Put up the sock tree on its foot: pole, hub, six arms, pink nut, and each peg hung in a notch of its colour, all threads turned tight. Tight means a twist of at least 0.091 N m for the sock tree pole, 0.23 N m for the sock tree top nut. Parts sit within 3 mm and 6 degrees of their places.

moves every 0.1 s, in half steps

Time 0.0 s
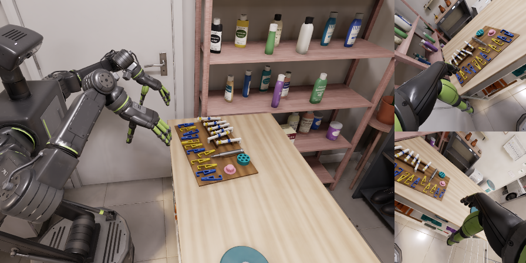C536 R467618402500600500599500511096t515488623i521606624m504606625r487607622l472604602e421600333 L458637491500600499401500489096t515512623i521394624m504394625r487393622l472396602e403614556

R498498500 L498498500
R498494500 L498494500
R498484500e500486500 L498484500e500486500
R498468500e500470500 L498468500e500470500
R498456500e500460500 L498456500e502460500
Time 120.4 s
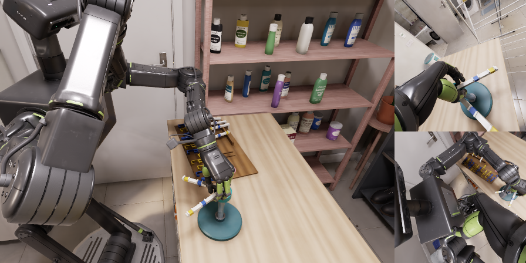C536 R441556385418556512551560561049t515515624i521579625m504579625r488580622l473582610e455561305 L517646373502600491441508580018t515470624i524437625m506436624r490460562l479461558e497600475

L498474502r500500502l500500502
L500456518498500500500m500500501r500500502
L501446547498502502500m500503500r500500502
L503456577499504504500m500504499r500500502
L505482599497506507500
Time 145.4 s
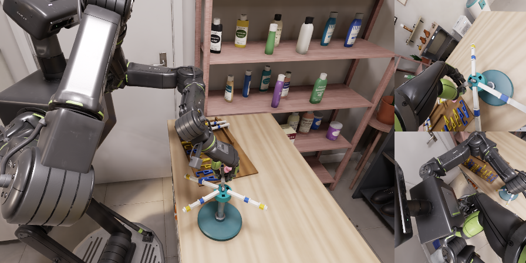C536 R441556385418556512551560561049t515515624i521579625m504579625r488580622l473582610e455561305 L525640385500599515400499505006t515463625i524442625m506442626r490457556l478458551e497593457

L498500502497500496500
L496502503497500494500
L495502505497500493500
L493502505495502493500
hold
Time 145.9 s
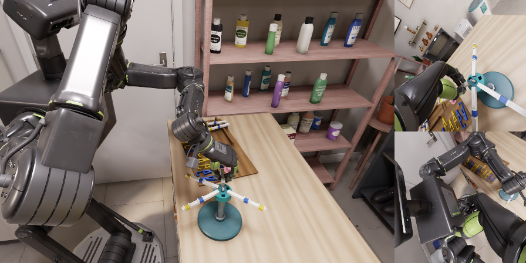C536 R441556385418556512551560561049t515515624i521579625m504579625r488580622l473582610e455561305 L524641385505599511400504505006t515463625i524442625m506442626r490457556l478458551e497594459

L498498502500500498500
hold
hold
hold
hold
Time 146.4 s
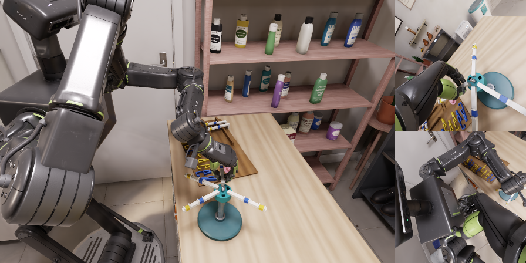C536 R441556385418556512551560561049t515515624i521579625m504579625r488580622l473582610e455561305 L524641385505599511400505505006t515463625i524442625m506442626r490457556l478458551e497594459

hold
L496498503
L497500505495500497500
L495504505493502493500
L497508505
L499508504
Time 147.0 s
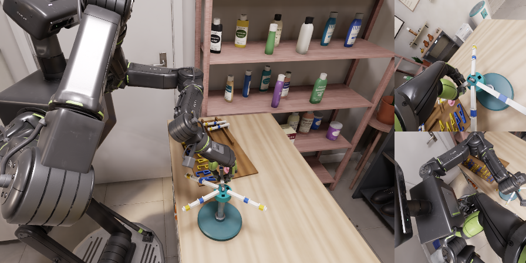C536 R441556385418556512551560561049t515515624i521579625m504579625r488580622l473582610e455561305 L524643385508599508400508506006t515463625i524442625m506442626r490457556l478458551e498595461

L498508502500500498500
L498508502t501486495i500505498m499508496
L498508502
L498506502
hold
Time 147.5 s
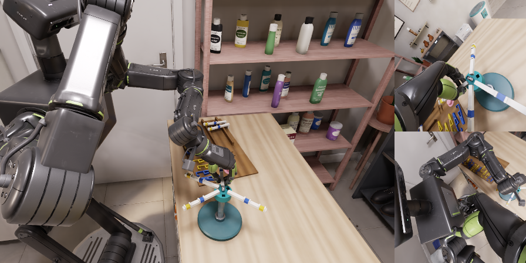C536 R441556385418556512551560561049t515515624i521579625m504579625r488580622l473582610e455561305 L524645386509599508401509506006t515463624i525441625m506442626r490457556l478458551e497597461

hold
L498500502t501485494i498506498m500509496
Lt502483493i498507498m500510495
Lt501487496i499505499m500507497
Lt500496499i500501499m500502499
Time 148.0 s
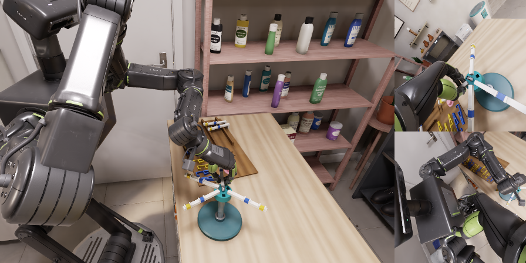C536 R441556385418556512551560561049t515515624i521579625m504579625r488580622l473582610e455561305 L524645386509599508401509506006t515463624i524441625m506442626r490457556l478458551e497597462

Lt500502500i501498500m499499500
Lt500503500i501496500m499496500
Lt500505500i501495500m499495500
Li500495500m500496500
hold
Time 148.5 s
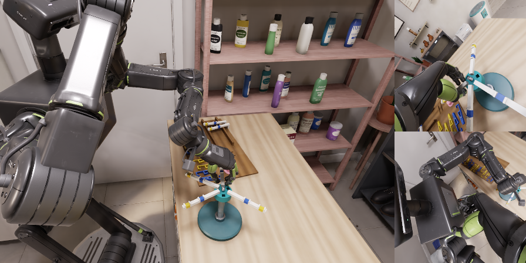C536 R441556385418556512551560561049t515515624i521579625m504579625r488580622l473582610e455561305 L524645386509599508401509506016t515468624i525438625m505437626r490457556l478458551e497597462

Li500497501
Li500497501
hold
L498496502
L498480502e501482496
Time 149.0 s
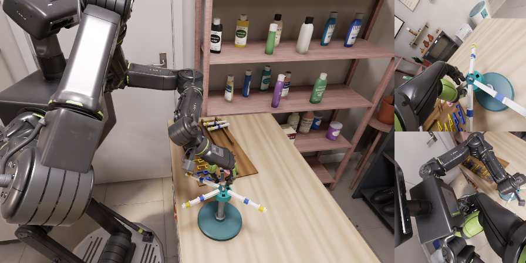C536 R441556385418556512551560561049t515515624i521579625m504579625r488580622l473582610e455561305 L524645386509599508401509506019t515469624i525435625m505437626r490457556l478458551e497597461

L500464510500496500500
L502454540496488501500t500501500i500503500r500501502l500501501
L504458573492478502500m501500500r500502506l501502505
L509480600488470500500i499503500r500502504l500502504
L512504616482464501500i499501500r500501507l501502506e489516600
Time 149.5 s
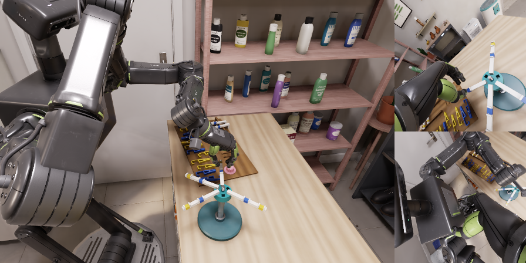C536 R441556385418556512551560561049t515515624i521579625m504579625r488580622l473582610e455561305 L526637399508600504401508490018t514470624i524437626m506437626r490459560l478460554e498593473

L511518620476460503500r500501505e479524610
L509524618474456505500r500501505l501500504e470528608
L510526616473454507500r500500502l500500502e461530603
L510528616473452507500r500500501e454528597
L510528616477452509500e450518589
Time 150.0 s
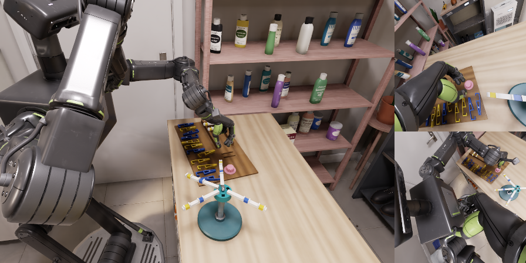C536 R441556385418556512551560561049t515515624i521579625m504579625r488580622l473582610e455560305 L530643431506598481414495449018t514470624i524437626m506437626r490460566l479461559e488601503

L510528614482452512500
L510528614487450515500
L510528612493450516500
L509528610499450516500
L509528610505450517500
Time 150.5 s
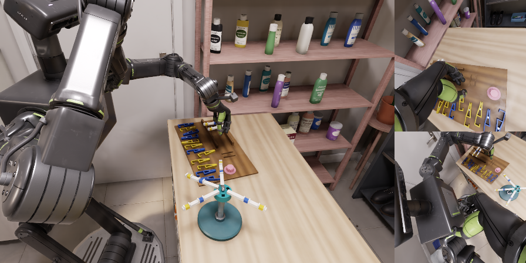C536 R441556385418556512551560561049t515515624i521579625m504579625r488580622l473582610e455561305 L533652463504596472449478417018t514470624i524437626m506437626r490460566l478461559e476603520

L511528608513450516500e488498512
L511528608519452515500e498496502
L508526606520454510500
L508526606522454508500
L509528608520456506500
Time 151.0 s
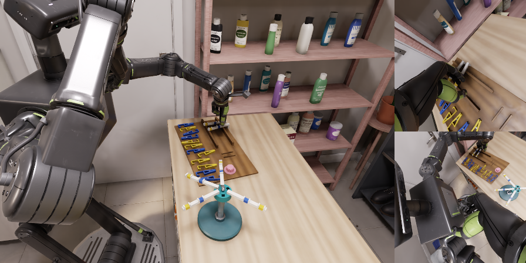C536 R441556385418556512551561561049t515515624i521579625m504579625r488580622l473582610e455561305 L537661494501599489494489401018t514470624i524437626m506437626r490460566l478461559e474604522

L508530604517460505500
L507530597513466502500e502504498
L506530582508474500500
L504530552506484499500
L500526522
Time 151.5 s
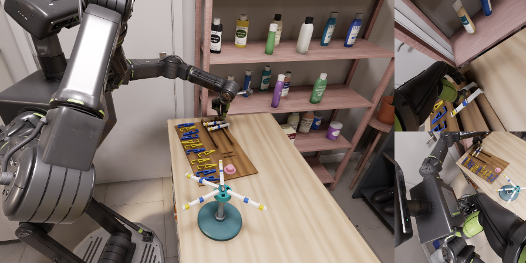C536 R441556385418556512551561561049t515515624i521579625m504579625r488580622l473582610e455561305 L539670518500600499523499403018t514470624i524437626m506437626r490460566l478461559e474606521

L499514506502498500500
hold
L497496496
hold
L498498498
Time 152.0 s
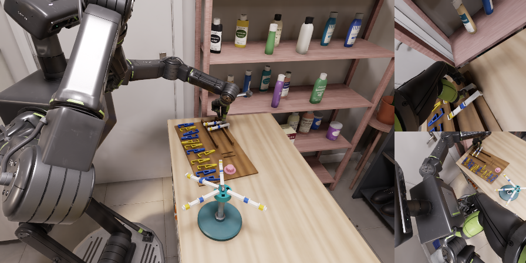C536 R441556385418556512551561561049t515515624i521579625m504579625r488580622l473582610e455561305 L539672519500600500524500403018t514470624i524437626m506437626r490460566l478461559e474607521

L497506496500502498500
L497512494499502496500
L497514494
L497514496
L500512498
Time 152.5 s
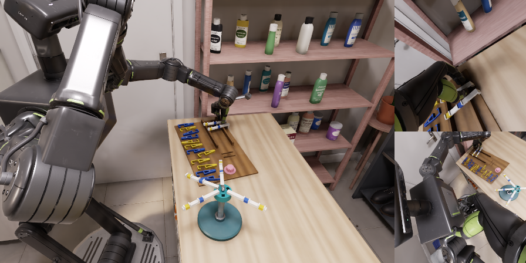C536 R441556385418556512551561561049t515515624i521579625m504579625r488580622l473582610e455561305 L539676519502600499523499403018t514470624i524437626m506437626r490460566l478461559e473609521

L500510498
L498506498
hold
hold
Lt501499500i500502500m500501500
Lt501495500i500506500m500505500
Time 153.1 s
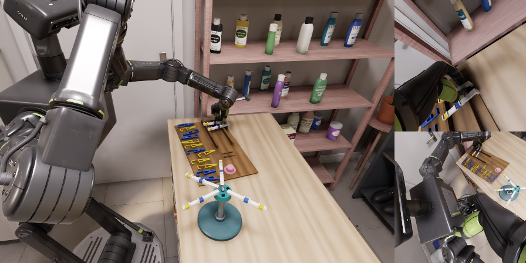C536 R441556385418556512551561561049t515515624i521579625m504579625r488580622l473582610e455561305 L539677519502600500523499403017t515470624i524438626m506437625r490460566l478461559e474609520

hold
Lt500495500i500506500m500505500
Lt500495500i500506500m500505500
Lt500499500i500503500m500505500
Lt500494498i499503498m500502499
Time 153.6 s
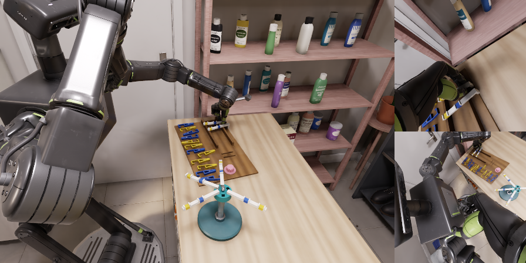C536 R441556385418556512551561561049t515515624i521579625m504579625r488580622l473582610e455561305 L539677519502600499523499403008t515467625i524444626m506444626r490460566l478461559e474609520

Lt501486495i498506497m500504497r500500498l500499498
Lt502478492i498509496m499506496r500500497l501500497
L496490499i498510496m499508496l501499497
L496472499r500500497l501499498
L497446493500506500500m500509496r500500497l501499498
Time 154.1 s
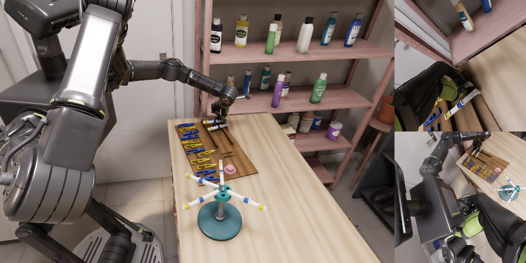C536 R441556385418556512551561561049t515515624i521579625m504579625r488580622l473582610e455561305 L539674519502600499523499403006t515465624i524444625m506443625r490460562l479460556e473609521

L498426478500518502500l500500498
L497416454503532504500r500500497l500500498e498464511
L496418425505546505500
L495430403506556509500r500499497l500499498
L497446391507560513500
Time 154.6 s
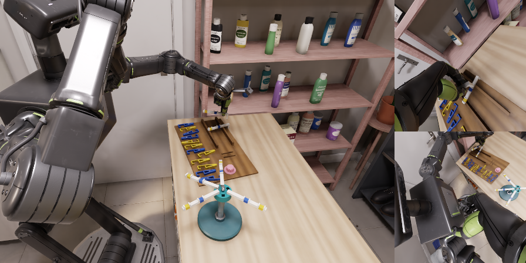C536 R441556385418556512551561561049t515515624i521579625m504579625r488580622l473582610e455561305 L538653500497600504482503402006t515465624i524444625m507443625r490459558l479459553e474601522

L496458387507564515500
L496464387505568515500t503480492r499499498l500499499e534482465
L495468389503568518500e532478465
L495472391503568518500e531484461
L495476393501570516500e528484464
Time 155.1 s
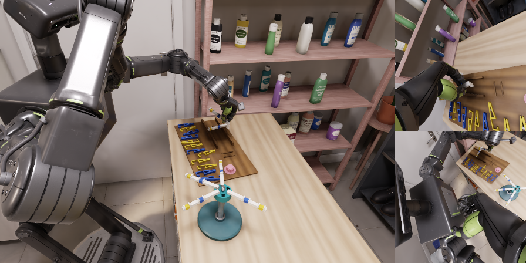C536 R441556385418556512551560561049t515515624i521579625m504579625r488580622l473582610e455560305 L537645470487598515426500433006t515464624i524444625m507443625r490458556l478458551e482596513

L495478393497570515500
L493480393495568515500
L494478395494570513500
L494480395492570512500
L492482394489570508500e518492466
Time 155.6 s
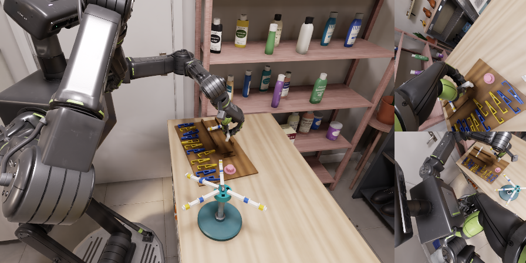C536 R441556385418556512551560561049t515515624i521579625m504579625r488580622l473582610e455561305 L536640440486597520401487494006t515464624i524444625m507443625r490458556l478458551e489594503

L491482392489570504500e517492464
L491482390488570502500e517498462
L492484387486570501500e518502456
L492486385487568498500
L490486384489564496500
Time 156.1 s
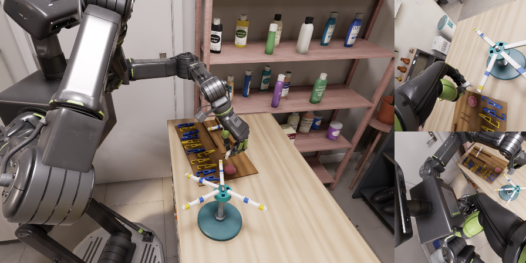C536 R441556385418556512551560561049t515515624i521579625m504579625r488580622l473582610e455561305 L534636412496599517416488553006t515464624i524444625m507443625r490458556l478458551e494593491

L489486382491560496500t504481493r500499500
L493492389493554497500
L492498398495546497500
L493510424497530496500e507508440
L496522460498516498500e502506469
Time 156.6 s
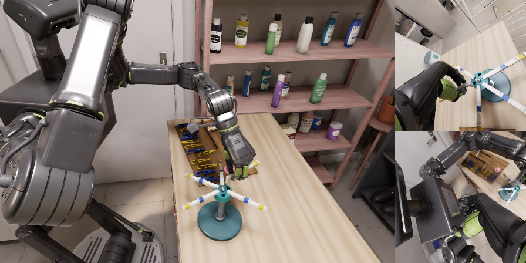C536 R441556384418556512551560561049t515515624i521579625m504579625r488580622l473582610e455561305 L532636382506599512450493586006t516464624i524444625m507443625r490458556l478458551e498595472

L498520488e500508490
Le500506498
L498500502
hold
L498498502500502500500
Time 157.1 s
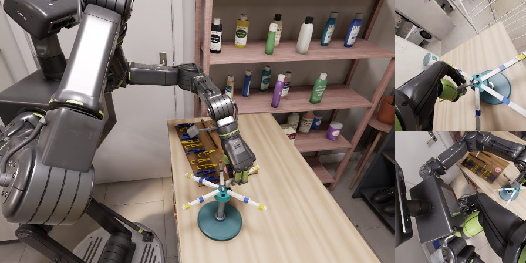C536 R441556385418556512551560561049t515515624i521579625m504579625r488580622l473582610e455560305 L532638381506599511451493587006t516464624i524444625m507443625r490457556l478458551e498596471

hold
L498498502500500498500
L497500505497498493500
L498504509494498491500
L498506509497500493500
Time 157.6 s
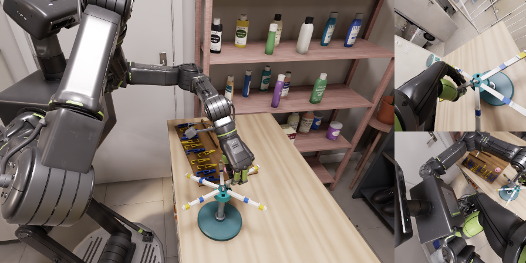C536 R441556385418556512551560561049t515515624i521579625m504579625r488580622l473582610e455560305 L532639382510599509450498587006t516464624i524444625m507443625r490457556l478458551e497597473

L499504504497500494500
L498502500
L498502498500500500500
L498500498
L498500500
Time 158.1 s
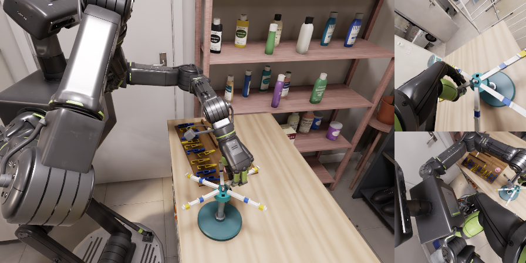C536 R441556385418556512551560561049t515515624i521579625m504579625r488580622l473582610e455560305 L532640381512599508451499587006t516464624i524444625m507443625r490457556l478458551e497598474

L498500502496500501500
L499502504492500500500
L497502507492502500500
L497502507494502501500
L499498504496500501500t502481493m499510495
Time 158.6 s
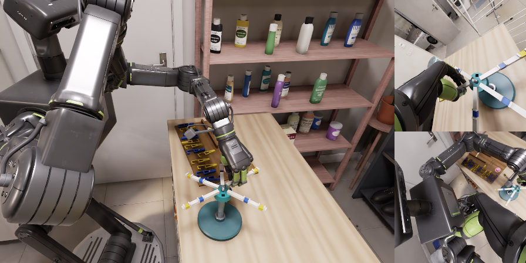C536 R441556385418556512551560561049t515515624i521579625m504579625r488580622l473582610e455560305 L532641382511599502451504587006t516464624i524444625m507443625r490457556l478458551e497600476

L498498502
hold
hold
hold
hold
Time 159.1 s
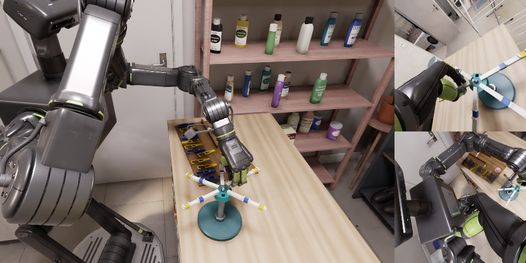C536 R441556385418556512551560561049t515515624i521579625m504579625r488580622l473582610e455560305 L532641382511599502451504587006t515465624i524444625m507443625r490457556l478458551e497600477

L498498502498500500500
L499500504492502502500
L499504506488502502500
L499506506490502502500
L498506502
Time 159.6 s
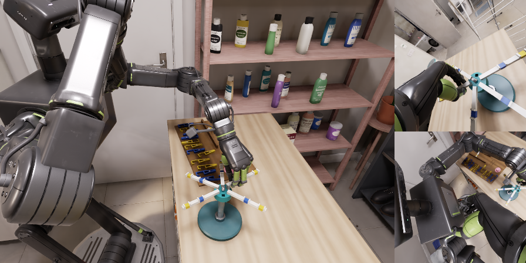C536 R441556385418556512551560561049t515515624i521579625m504579625r488580622l473582610e455561305 L533642382510599495452509587006t515465624i524444625m507443625r490457556l478458551e496603480

L498508502
L498510500
L500510500
L498506502
L498502502
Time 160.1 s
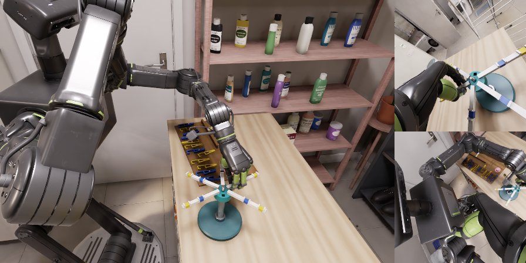C536 R441556385418556512551560561049t515515624i521579625m504579625r488580622l473582610e455560305 L533645382510599495452509587006t515465624i524444625m507443625r490457556l478458551e495604480

hold
hold
Lt503482494i498509497
Lt501491498i499504499m499505498
Lt500501500i500499500m500499500
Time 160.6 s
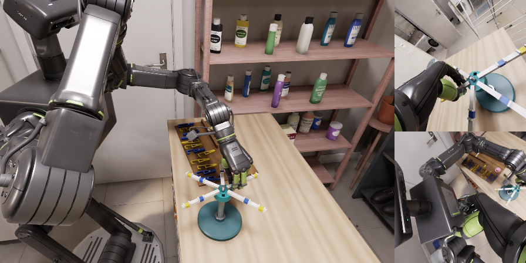C536 R441556385418556512551560561049t515515624i521579625m504579625r488580622l473582610e455561305 L533645382510599495452509587006t515465624i524444626m507443625r490457556l478458551e495604480

Lt500502500i500498500m500498500
Lt500504500i500496500m500496500
Lt500504500i500496500m500496500
Li500495500
Lt500501500m500498500r500501504l500500503
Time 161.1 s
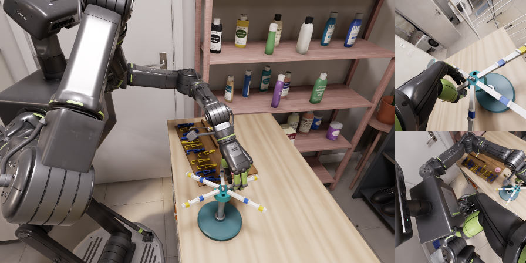C536 R441556385418556512551560561049t515515624i521579625m504579625r488580622l473582610e455561305 L533645382510599495452509587017t515470624i524438626m507438625r490458556l478458551e495605480

Ll501502505
Lm499499500r500503504l500501503
Lr500501505l501503504
L498488502r500501505
L498472502r500499503l501501503
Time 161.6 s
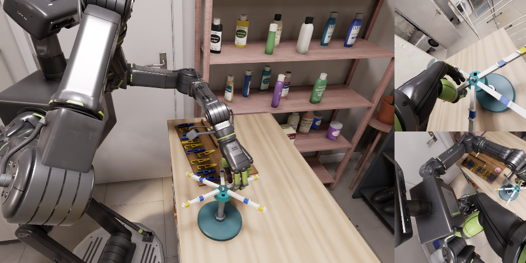C536 R441556385418556512551560561049t515515624i521579625m504579625r488580622l473582610e455560305 L533644382510599495452509587018t515470624i524437626m506437625r490460564l479462558e495604480

L500464522r500500502
L502464555500500502500l500500501
L504476581r500500501l500500501
L505494597501502504500r500500501
L506508605e472500577
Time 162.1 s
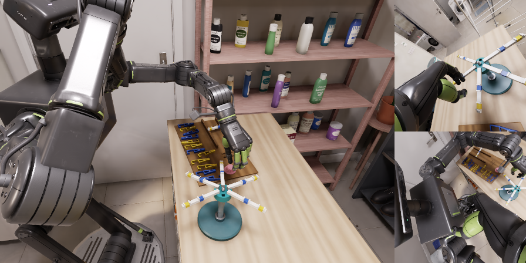C536 R441556385418556512551560561049t515515624i521579625m504579625r488580622l473582610e455561305 L534638398508600495453508588018t515470624i524437626m506437625r490460566l479461559e492602493

L506514605503502504500e468498576
L505516601503502504500
L507518598503502504500
L507518598503502504500
L505520601501502504500
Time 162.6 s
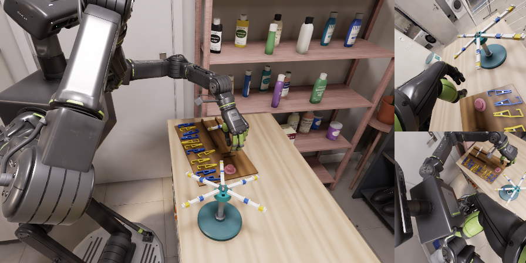C536 R441556385418556512551560561049t515515624i521579625m504579625r488580622l473582610e455561305 L537644429505600497454505589018t515470624i524437626m506437625r490460566l479461559e482603513

L507520600501502504500
L507522600503502504500
L505522599503502504500e461498540
L505522597e464494536
L507522597502502502500
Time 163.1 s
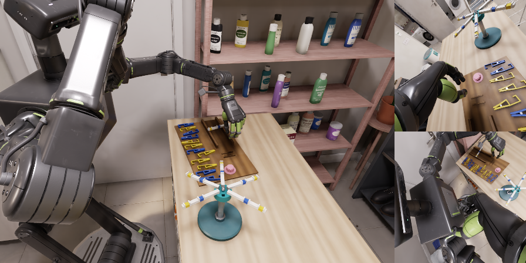C536 R441556385418556512551561561049t515515624i521579625m504579625r488580622l473582610e455561305 L539651457502600498455502589018t515470624i524437626m506437625r490460566l479461559e470603525

L507524598502504502500
L505524597
L505524597502502502500
L505526597
L507526597
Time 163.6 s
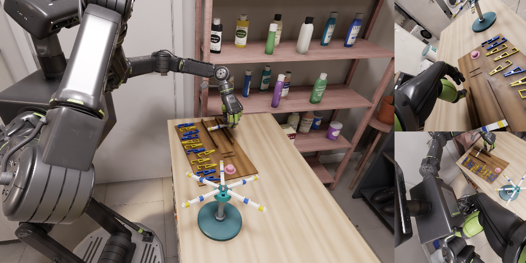C536 R441556385418556512551561561049t515515624i521579625m504579625r488580622l473582610e455561305 L541658485501600500457501590018t515470624i524437626m506437625r490460566l479461559e462604531

L507526597502502500500
L505528597502502502500
L503532591502502502500e507504495
L504532581
L504532560
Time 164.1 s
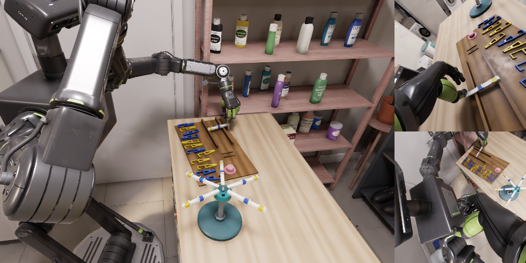C536 R441556385418556512551561561049t515515624i521579625m504579625r488580622l473582610e455561305 L543668510500600500458499591018t515470624i524437626m506437625r490460566l479461559e462606531

L500532531
L498520511
hold
L498498498
hold
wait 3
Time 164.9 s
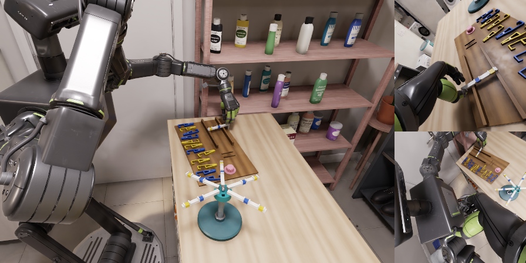C536 R441556385418556512551561561049t515515624i521579625m504579625r488580622l473582610e455561305 L543672513500600501458499591018t515470624i524437626m506437625r490460566l479461559e463608529

L499496494
hold
hold
L497496496
hold
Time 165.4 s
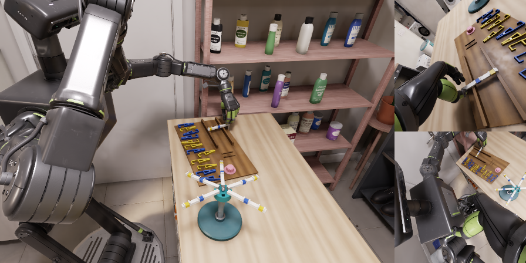C536 R441556385418556512551561561049t515515624i521579625m504579625r488580622l473582610e455561305 L544672512500600501458499591018t515470624i524437626m506437625r490460566l479461559e463608529

hold
L498504498
L498512498500502500500
L498516498
L498516500
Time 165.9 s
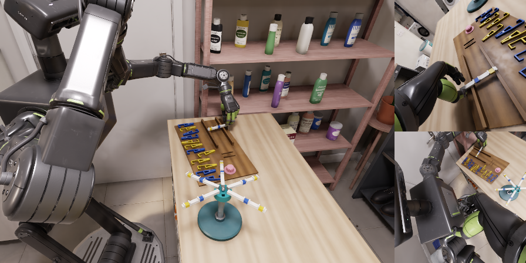C536 R441556385418556512551561561049t515515624i521579625m504579625r488580622l473582610e455561305 L544674512500600501459499591018t515470624i524437626m506437625r490460566l479461559e464609528

L498516498
L498514498
L498506498
hold
hold
Lt500495500i500506500m500505500
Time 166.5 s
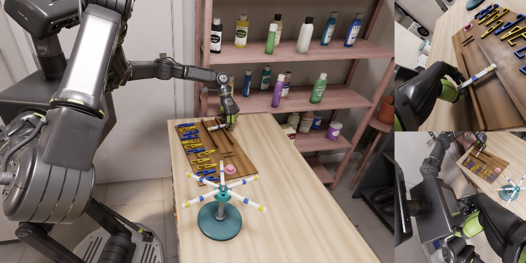C536 R441556385418556512551561561049t515515624i521579625m504579625r488580622l473582610e455561305 L544678512500600501459499591018t515470624i524437626m506437625r490460566l479461559e465611527

hold
Lt500495500i500506500m500505500
Lt500495500i500507500m500505500
Lt500500499i500502500m500505500
Lt500493498i499504498m500502499r500500499
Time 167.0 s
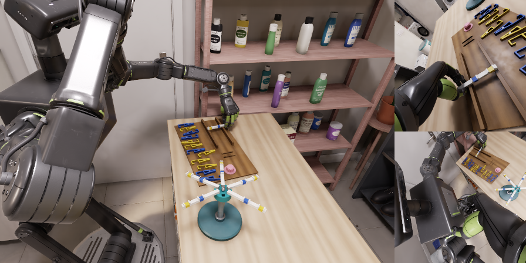C536 R441556385418556512551561561049t515515624i521579625m504579625r488580622l473582610e455561305 L544678512500600501459499591008t515467625i524443627m506443626r490460566l479461559e465611527

Lt501484495i498506497m500505497r500500497l500499498
L498498498t502477492i498509496m499507496l501500497
L498492498m499508495r500500497l501499497
L498474498i498511496m499510495r500500497l501499497
L496454491r500500497
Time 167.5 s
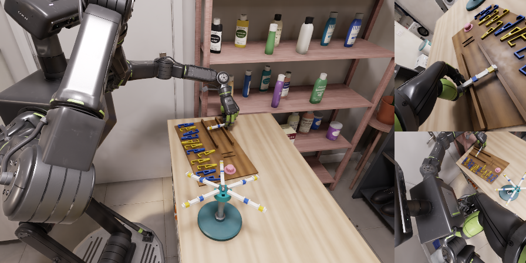C536 R441556385418556512551561561049t515515624i521579625m504579625r488580622l473582610e455561305 L544676512500600501459499591006t515464624i524443626m506443625r490460562l479460556e464610528

L495434474r500500497l500500498
L491424455499502496500r500500497l500500498
L488426429501504494500e480466520
L485436411504502491500r500499497l500499498e483468518
L483446401508500486500e482480514
